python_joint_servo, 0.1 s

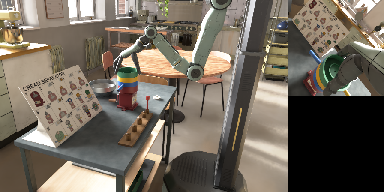R joints -17 7 129 0 -98 -3, 532 153 232, 3 -2 -100, 95 32 2, 115, tips 19 -13 147, 27 125 149, 5 124 150, -16 120 146. Torso joints 666. Base. Camera 64 1337 599, 27 -88 -38, -95 -30 3
arm.servo_j([-0.291, 0.114, 2.258, -0.003, -1.703, -0.050])
arm.gripper.move(0.115)
arm.move_thumb(0.019, -0.013, 0.147)
arm.move_index(0.027, 0.125, 0.149)
arm.move_middle(0.005, 0.124, 0.150)
arm.move_ring(-0.016, 0.120, 0.146)
torso.move(0.666)
base.move(0.000, 0.000, 0.000)

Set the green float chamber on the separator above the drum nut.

arm.servo_j([-0.292, 0.111, 2.252, -0.005, -1.694, -0.050])
arm.gripper.move(0.103)
arm.move_thumb(0.018, 0.014, 0.153)
arm.move_index(0.026, 0.110, 0.153)
arm.move_middle(0.006, 0.113, 0.150)
arm.move_ring(-0.015, 0.115, 0.146)
